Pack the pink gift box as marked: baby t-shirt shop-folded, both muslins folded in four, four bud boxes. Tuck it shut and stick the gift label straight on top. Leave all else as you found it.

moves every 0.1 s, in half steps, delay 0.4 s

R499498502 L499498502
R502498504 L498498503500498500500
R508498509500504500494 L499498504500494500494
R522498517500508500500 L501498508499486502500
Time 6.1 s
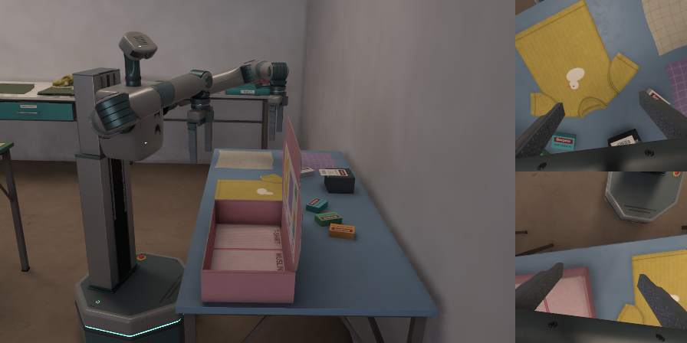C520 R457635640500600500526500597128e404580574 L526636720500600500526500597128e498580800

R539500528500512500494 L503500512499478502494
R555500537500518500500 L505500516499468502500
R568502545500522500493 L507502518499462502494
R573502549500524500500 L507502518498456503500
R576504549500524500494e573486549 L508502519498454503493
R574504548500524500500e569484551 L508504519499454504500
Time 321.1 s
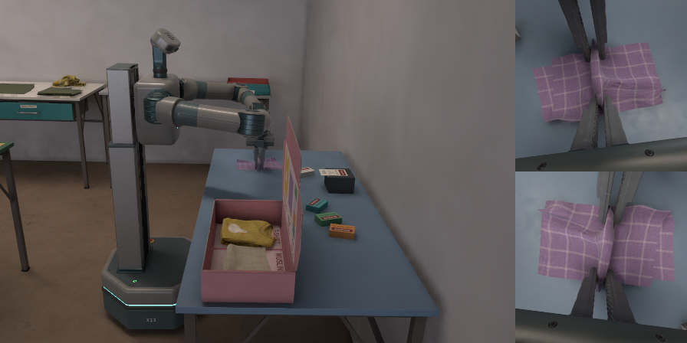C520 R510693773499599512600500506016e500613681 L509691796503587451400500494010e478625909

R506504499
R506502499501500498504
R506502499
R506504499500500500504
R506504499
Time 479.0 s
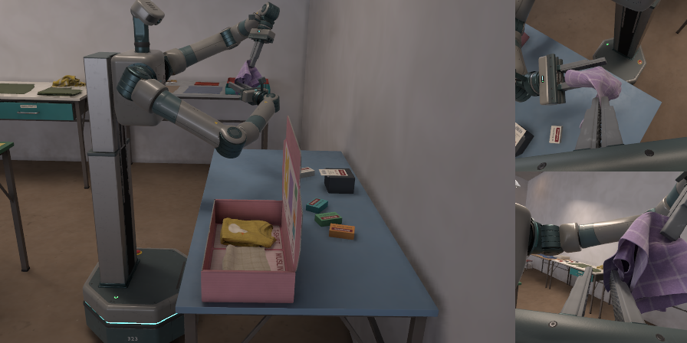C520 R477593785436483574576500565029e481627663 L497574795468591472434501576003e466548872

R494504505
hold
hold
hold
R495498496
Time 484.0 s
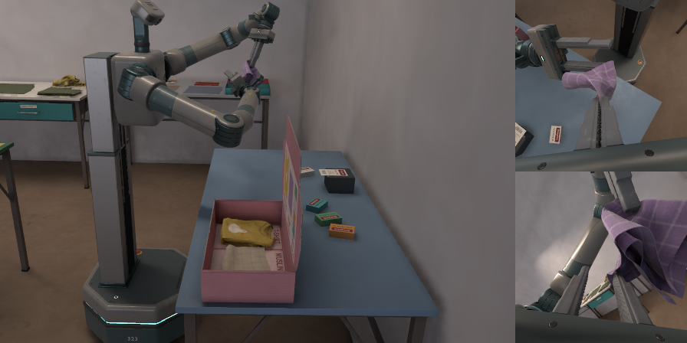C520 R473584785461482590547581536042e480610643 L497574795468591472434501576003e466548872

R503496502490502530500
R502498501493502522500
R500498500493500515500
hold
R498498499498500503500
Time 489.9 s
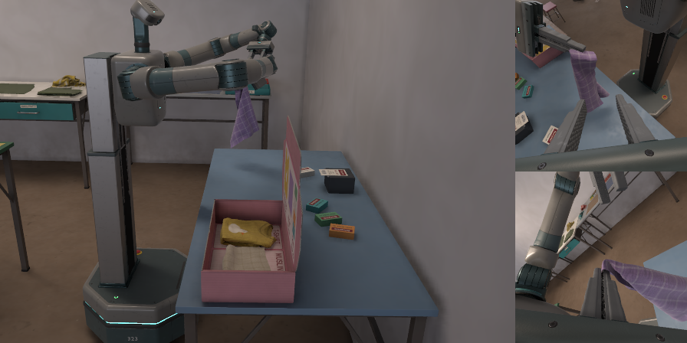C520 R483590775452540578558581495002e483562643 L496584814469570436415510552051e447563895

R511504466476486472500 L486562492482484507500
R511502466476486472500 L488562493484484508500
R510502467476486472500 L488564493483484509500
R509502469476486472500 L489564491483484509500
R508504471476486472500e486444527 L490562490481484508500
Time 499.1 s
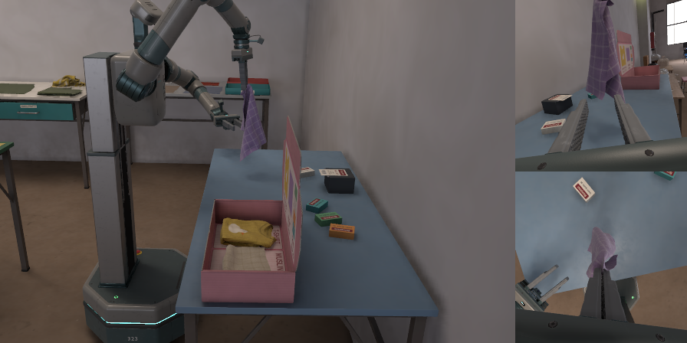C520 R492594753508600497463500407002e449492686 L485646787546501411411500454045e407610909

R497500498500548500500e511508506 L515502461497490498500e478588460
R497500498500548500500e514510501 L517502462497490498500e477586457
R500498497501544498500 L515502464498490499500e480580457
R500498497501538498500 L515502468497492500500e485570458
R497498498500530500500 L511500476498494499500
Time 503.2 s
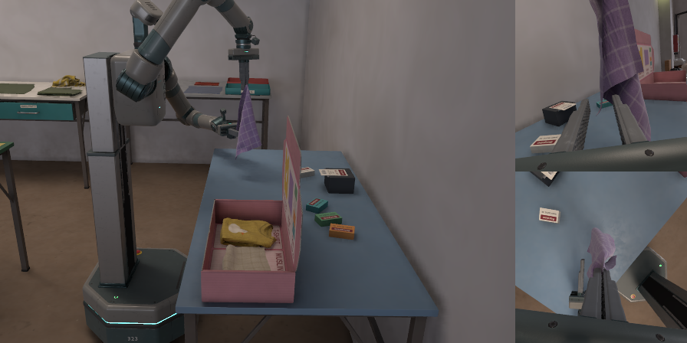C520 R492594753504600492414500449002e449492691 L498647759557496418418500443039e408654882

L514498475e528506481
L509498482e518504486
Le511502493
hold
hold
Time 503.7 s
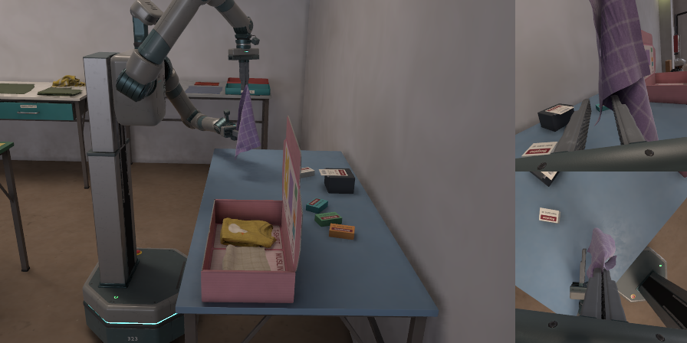C520 R492594753504600492414500449002e449492691 L502647752557496418418500443036e416657877

hold
hold
hold
hold
L498498499
hold
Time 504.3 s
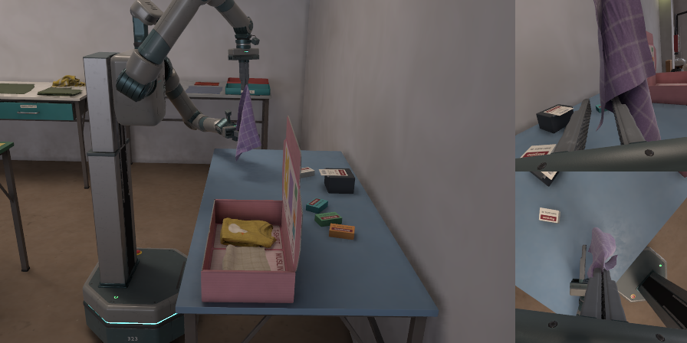C520 R492594753504600492414500449002e449492691 L504647750557496418418500443036e418658875

hold
L500500497500500500497
L500502497500500500491
L500504497
L502506497501500498497
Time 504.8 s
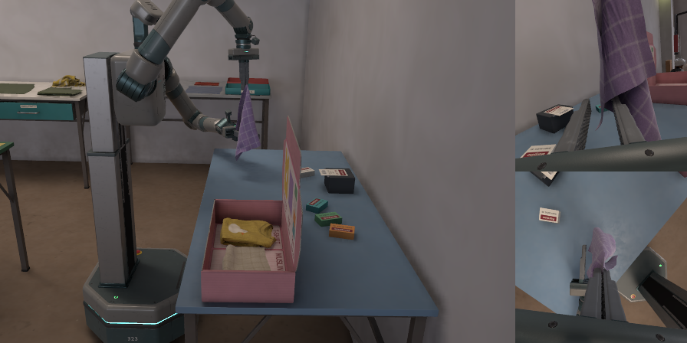C520 R492594753504600492414500449002e449492691 L504647750557496418418500443036e418658875

L502506497
L500506497
hold
hold
L498498499
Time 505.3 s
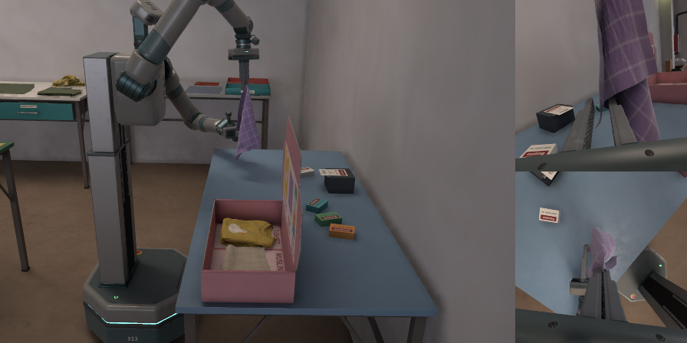C520 R492594753504600492414500449002e449492691 L504648750557496418418500443024e418658875

hold
hold
hold
L500498497500500500485
hold
hold
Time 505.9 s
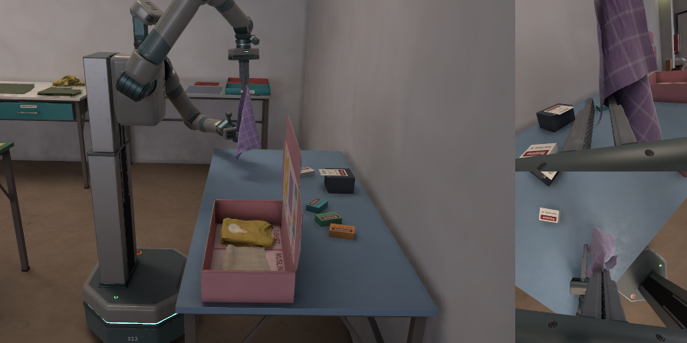C520 R492594753504600492414500449002e449492691 L505649750557496418418500443024e418658874

hold
L497498498500500500495
hold
hold
hold
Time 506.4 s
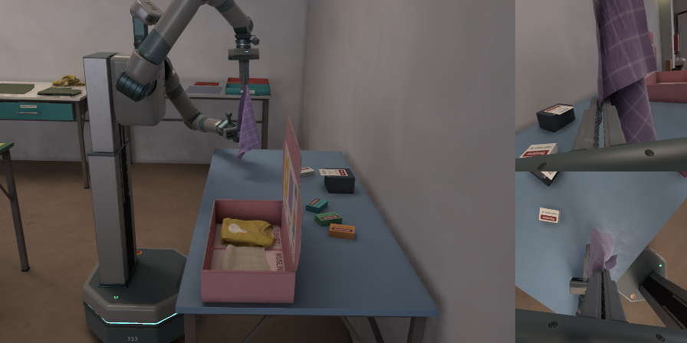C520 R492594753504600492414500449002e449492691 L505648750557496418418500443008e418658874

hold
hold
hold
R498498496500498500500 L496498505502502501500
R498498496500494500500 L494494511503502502500
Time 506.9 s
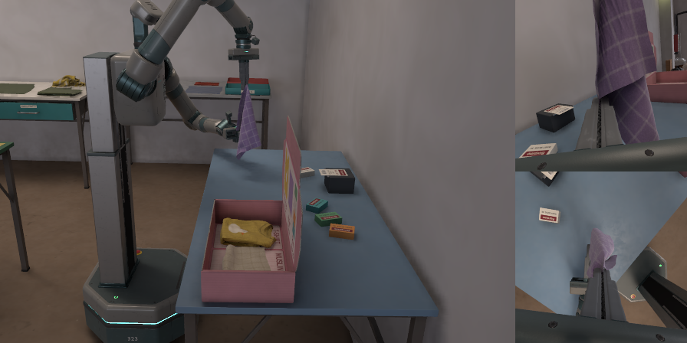C520 R492594753504600492414500449002e449492691 L505648750557496418418500443002e418658874

R498498493500488500500 L490488523508506503500
R497500490500482500500 L484482533511510506500
R498500486500476500500 L480474542514514508500
R498502483500470500500 L478470548515516509500
R499502482500468500500 L475464552518516509500
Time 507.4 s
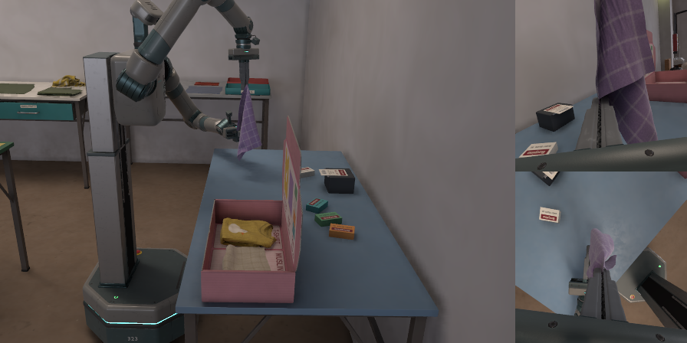C520 R492594753504600492415500447002e449492691 L504648751557497418418500443002e418657876

R499504479500468500500 L477462553518516509500
R499504482500470500500 L480464545517516508500
R498502483500474500500 L483468538515514507500
R498502486501476498500 L487472530515512507500
R498502486501478498500 L489474527514512505500
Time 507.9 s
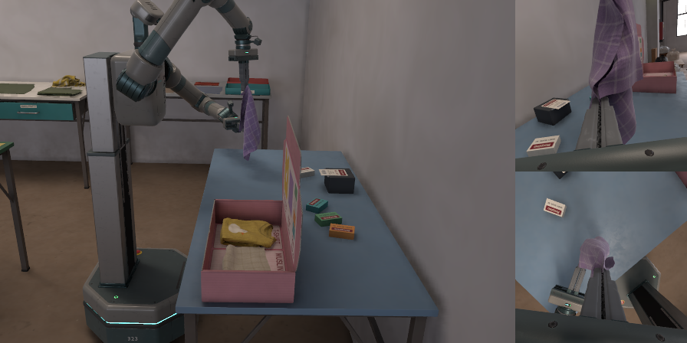C520 R492595751506600493426500432002e451493687 L500643760548509413413501452002e425636891

R498502486500478500500 L490476523514510505500
R499502489500480500500 L491478521514510505500
R499504489500482500500 L491478518514510505500
R499504489500482500500 L492478519513510503500
R499504489500482500500 L491478518513510503500
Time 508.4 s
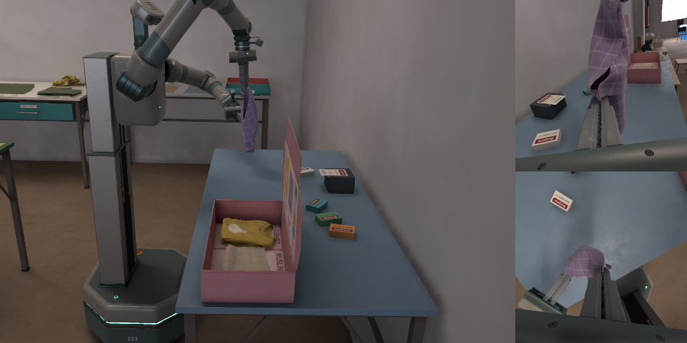C520 R492596748507600495440500420002e452495681 L498637768539520410408501460002e432608901

R497504488500482500500 L492476519515510504500
R497504488500482500500 L491474518515510504500
R498506486500480500500 L491474521515510504500
R498506486500480500500 L492474519515510504500
R498506486500478500500 L492472519516510505500
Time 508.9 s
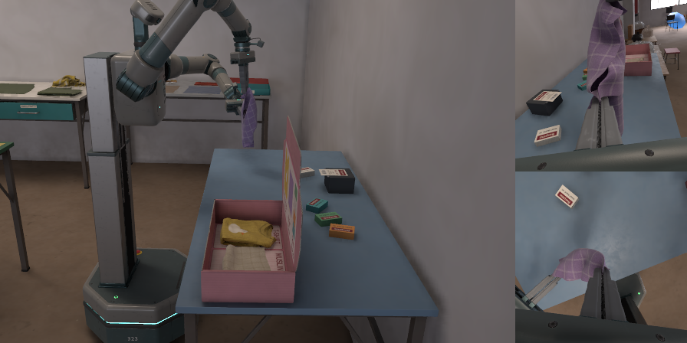C520 R492597746508600495451500413002e454496677 L496633772533529410406501466002e436586903

R498506486500478500500 L492470519516510505500e507394475
R498508486500478500500 L492470519516510505500e496418482
R498508486500474500500 L491466518519512505500e490436487
R498510486501470498500 L488464519522516507500e489442489
R499510484501466498500 L488460519528516506500e491436483
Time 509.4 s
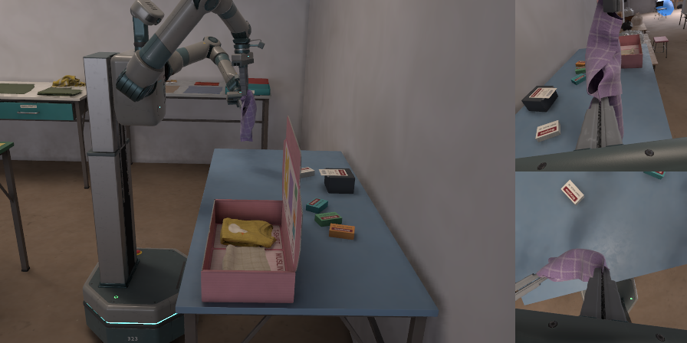C520 R493598744508600496464500407002e456498674 L495628776525539411404501473002e439563900

R498512483502462501500 L487458517531516506500e493430477
R499514482500458500500 L488456516534514506500e494424472
R499512484500456500500 L488454516535512504500e494420465
R498512486500456500500 L489454514535512504500e498420460
R497514488500456500500 L489454514534512501500e499426459
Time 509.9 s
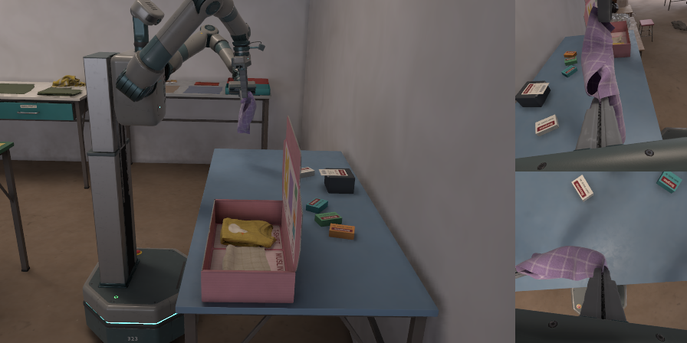C520 R493601741509600498484500401002e458501669 L493620781515552416401501483002e437547897

R498512486500458500500 L490456513533512503500e503436460
R499512489500460500500 L491460508532512502500e507450465
R499510492500466500500 L492466507526510502500e510466470
R498508493500474500500 L495474504519508502500e512482479
R498504496500484500500 L496484502512506501500e510492487
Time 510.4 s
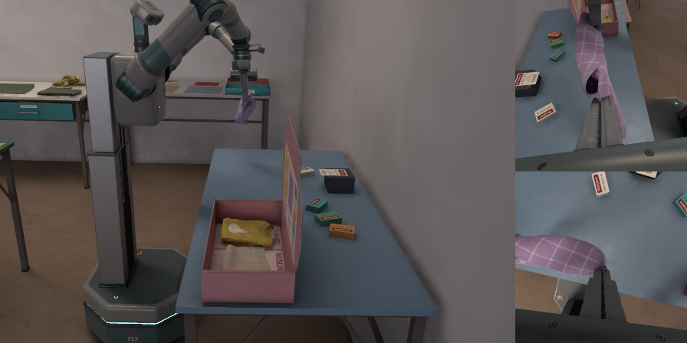C520 R493604738509600501515500401002e461506662 L491611784506571430400501492002e435531891

R497500498 L497490500e508500493
L496496499503502500500e507502498
hold
L497498498
hold
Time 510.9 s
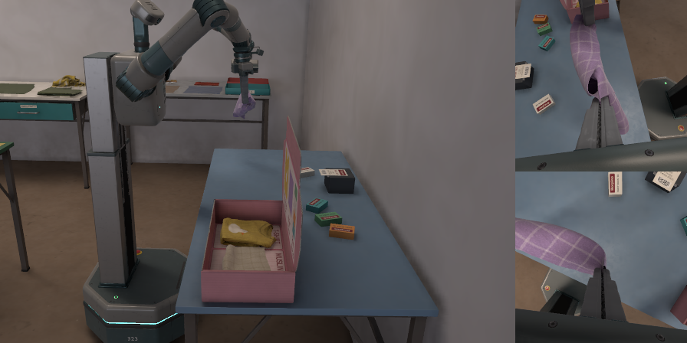C520 R493606737508600503534500406002e463510658 L490606786501581442400500498002e435523885

hold
hold
hold
hold
hold
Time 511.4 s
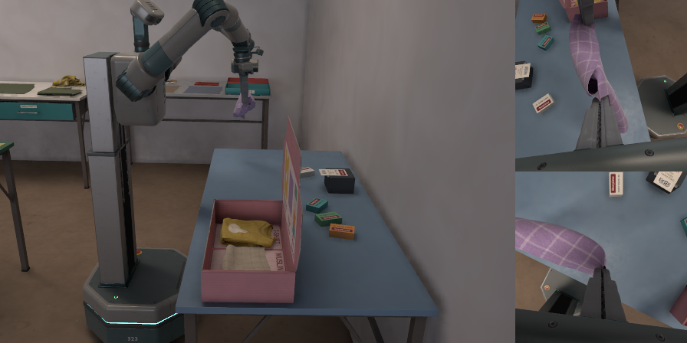C520 R493606737508600503535500406002e463510658 L490606786501582442400500499002e436523885

hold
hold
hold
hold
hold
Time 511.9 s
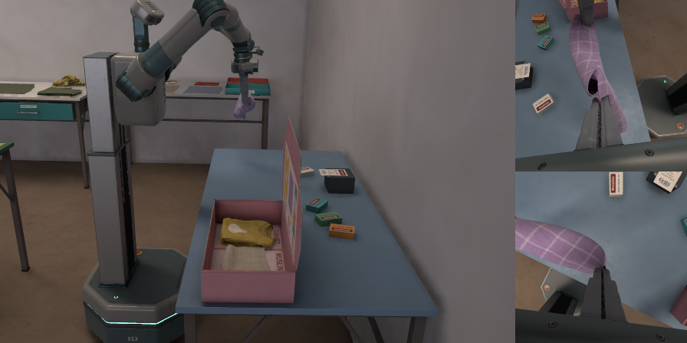C520 R493606737508600503535500406002e463510658 L490606786501582442400500499002e436523885

R498500499500498500538
hold
hold
R497498498
hold
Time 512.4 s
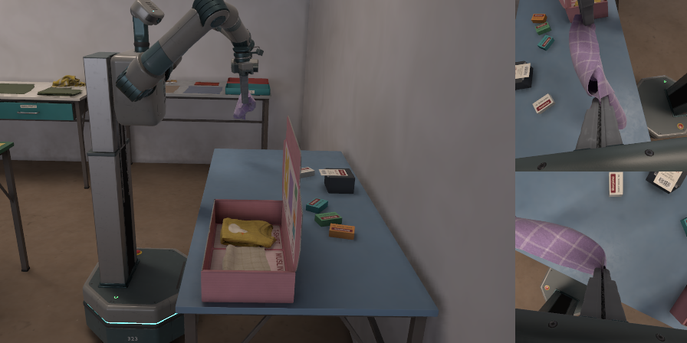C520 R493606737508600503535500406002e463510658 L490606786501582442400500499002e436523885

hold
hold
hold
R498498496501498498500
R499496492502494497500 L497496500503500500500e507508501
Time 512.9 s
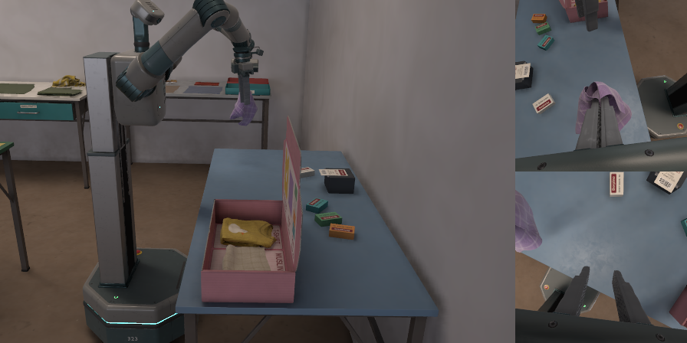C520 R493606737508600503536500407040e464511658 L490606786501582442400500499002e436523885

R498492486505486494500 L497492500506500499500e506506499
R499490482507478491503 L496488502508500499500e505502496
R498490476510472487500 L496486502510500500500e506496492
R498490473511466486500 L498484503513500500500e507492491
R500492474512464484500 L498486503513500500500e509492489
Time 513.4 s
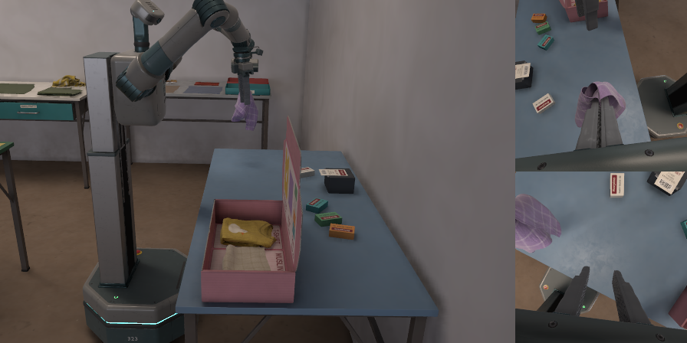C520 R493605737509600504538500407040e463511657 L490606786501582443400500499002e436524885

R498494476511464483500 L498486503513500500500e510490487
R499494479511464483500 L498486506513500500500e508490486
R499494484512462484500 L498486506514500501500e510492487
R499496489514464485503 L496486505513500500500e511492486
R498498493515464484500 L496486505513500500500e513494487
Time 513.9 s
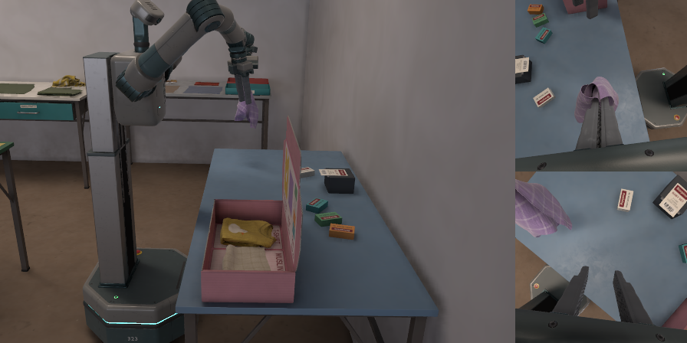C520 R493604732516598513557502418043e460513646 L490603787501586449400501499002e436523884

R497502498519468485500 L498488503513500500500e513494487
R496504502524470486500 L498488503513500500500e513496487
R496510505528472486500 L498490503513500500500e513496487
R495514506530472488500 L496490505512500501500e513498487
R494520505530472488500 L496490505512500501500e514498488
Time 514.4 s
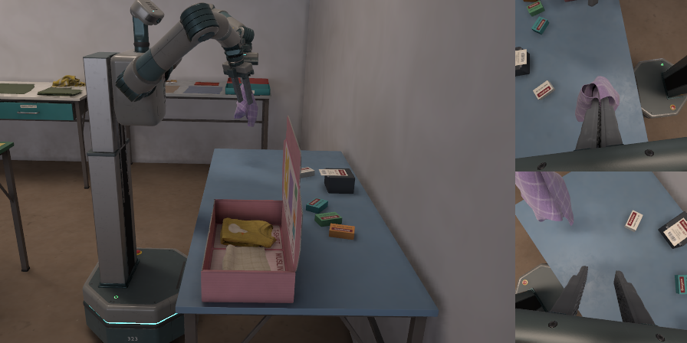C520 R494603730522594528576501435046e457520632 L490601788501590457400500499002e437521882

R494524505530472488500 L496490505512500501500e514498488
R492528507528472486500 L498490503511500499500e514498488
R492530507528472486500 L498490503511500499500e515498487
R492532507528472486500 L498490503511502499500e515500487
R489534507530470488500 L496490505512500501500e515498487
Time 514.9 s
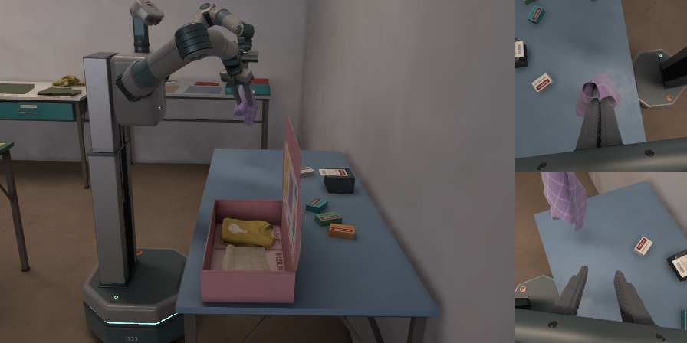C520 R493606731523584550588504453046e454534618 L490599789501594465400500498002e439520880

R489534507530470488500 L496490505512500501500e515494484
R489534507530472488500 L498490503513500500500
R491534508531474489500 L498490503513500500500
R490532510533478490500 L498488503513500500500
R492532514536482493500 L498488506514500501500
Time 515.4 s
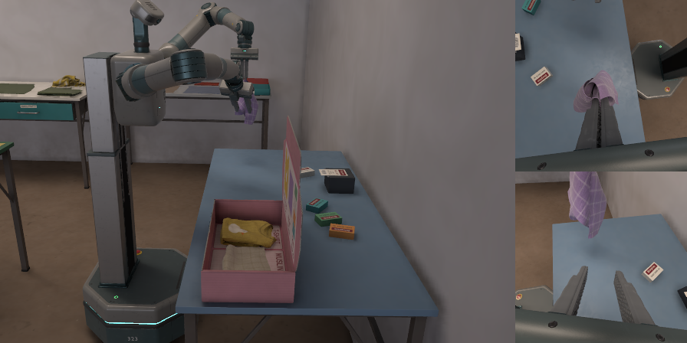C520 R492613732517570570596503473046e451551607 L490597790501596473400500499002e441519878

R492532519539484495500 L498488506516500499500
R495536526541486496500 L498490506516500499500
R495538532541486496500e496636505 L498490503516500499500
R497538536541488496500e498638516 L498490503516500499500
R498538539540488498500e496644525 L496488505516500499500
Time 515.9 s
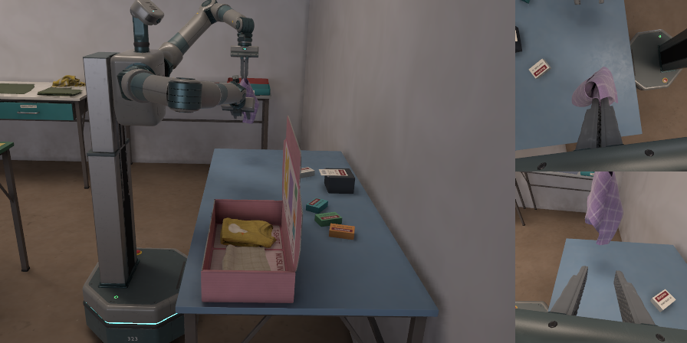C520 R490620734508551586600501490046e449572601 L490595791500598482400500499002e443516873

R496536538537490498500 L496488505516500499500
R496534535534490499500 L496490505513500500500
R496526528527492498500 L496492502510500500500
R497518520520496498500 L498494503507500501500
R499510512511498499500
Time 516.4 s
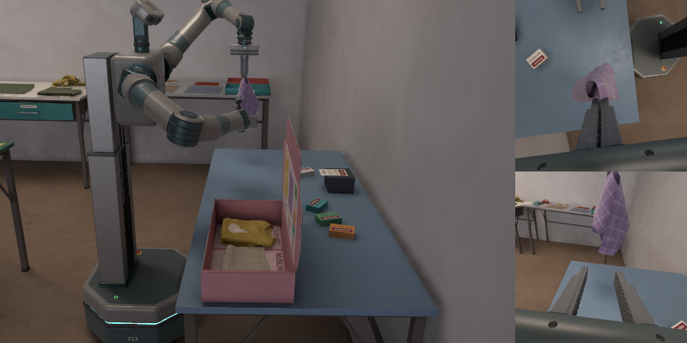C520 R490628741499525597600501500046e448599602 L490593791501600493400500499002e444511867

hold
R498500503 L497498500
hold
hold
hold
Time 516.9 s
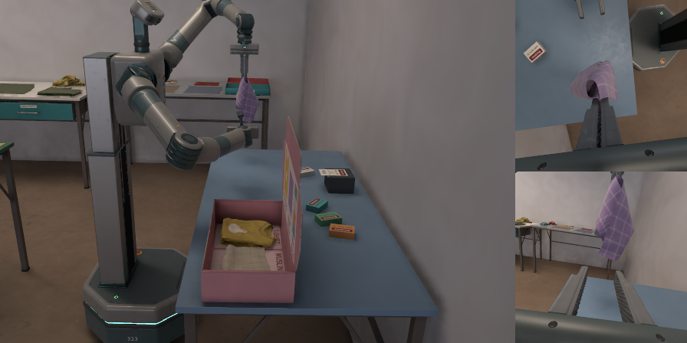C520 R490633745495509599600500505046e446619607 L490592792500600500400500499002e444508863

R497498500
R496498502
R498498503 L498500503
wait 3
L496498502
hold
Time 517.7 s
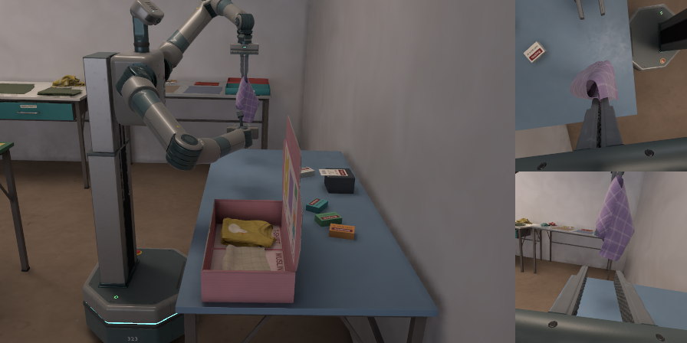C520 R490633746495509600600500505046e446620608 L490592792500600500400500499002e444507862

hold
R498498503 L497498500500498500500
L496498499500492500500
R499496507 L493498499500484500500e504504498
R500494510503500500497 L490498500500476500500e506510505
R499494514 L488498499500468500500e505506504
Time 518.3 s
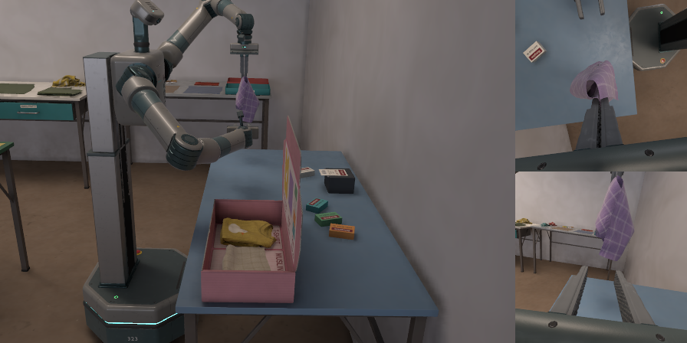C520 R490633746495509600600500505046e446620608 L490592792500600500400500499002e444508863

R499494517503500500500 L487498497500460500500
R501492518503500500500 L485498496500458500500
R502492520503500500500 L484498498500456500500e495492496
R502492520503500500500 L484498498500456500500e497496498
R503492522503500500500 L484498498500456500500e500502500
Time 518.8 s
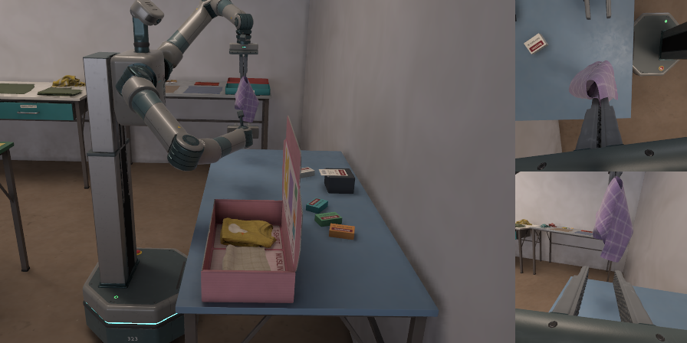C520 R490633747495507600600500505043e447621609 L489592792500600500401500484002e444508863

R503494522504500501497 L484498498500456500500e498500499
R503494522 L484498498500456500500e500502500
R503494522 L482498497500456500500e498498499
R503492522503500500500 L482498497500456500500e502500501
R502494524503500500500 L482500497500456500500e500498500
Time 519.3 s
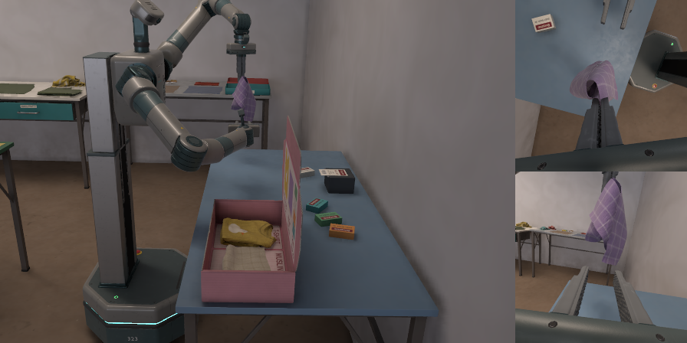C520 R491631751495505600600500505043e449622612 L486592791500600500411500454002e443506863

R502494524 L482500497500456500500e502502501
R500494526503500500497 L482500497500456500500e497496498
R502494527 L482498497500456500500e494492495
R501496528503500500500 L480498497500456500500e497496498
R501496528 L480498497500456500500e503504502
